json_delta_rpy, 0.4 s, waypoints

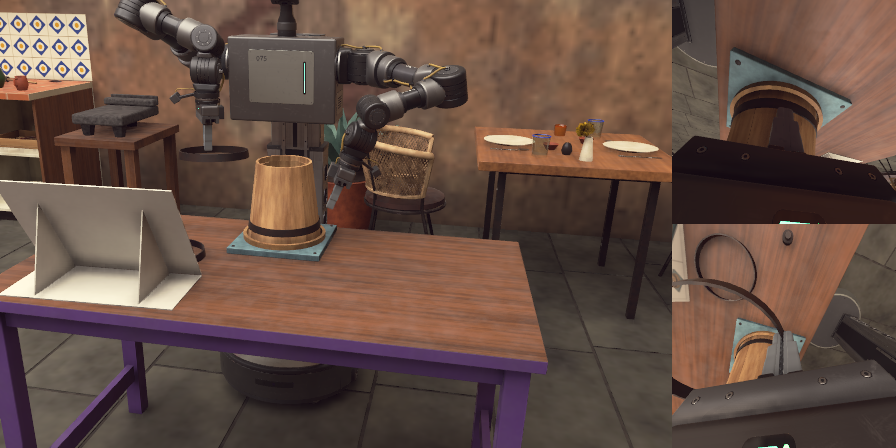R 468 -130 1007, -1 -3 -100, -87 -50 2, 2. L 456 224 856, 6 -37 -93, 99 17 -1, 0. Base. Camera 2126 506 1380, -93 -15 -33, -16 99 2

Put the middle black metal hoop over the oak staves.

{"right": {"position": {"x": 15.5, "y": 79.9, "z": 22.1}, "rotation": {"roll": -2.3, "pitch": 2.1, "yaw": 42.0}, "grip": 0.00}, "left": {"position": {"x": -3.8, "y": 7.8, "z": 54.1}, "rotation": {"roll": 0.0, "pitch": -0.4, "yaw": 0.8}}, "base": {"forward": 0.1, "left": 0.0, "turn_left": 0.0}}
